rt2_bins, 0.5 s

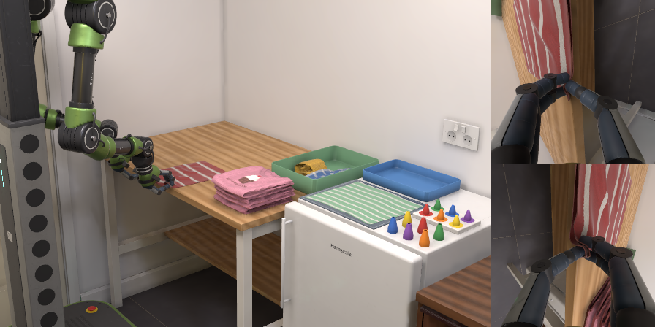R 396 -92 2, 74 19 -64, 62 16 77, 0, tips 0 9 139, 12 17 147, -12 22 144. L 391 82 6, 74 -18 -64, -62 16 -77, 0, tips 0 -3 143, 12 -13 146, -12 -14 146. Base. Camera -856 -2229 956, 57 75 -33, 80 -61 0

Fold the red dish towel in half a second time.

0 127 130 174 129 126 121 255 128 119 136 128 136 134 128 137 131 132 129 174 125 125 137 255 128 128 128 128 128 128 128 128 128 128 128 128
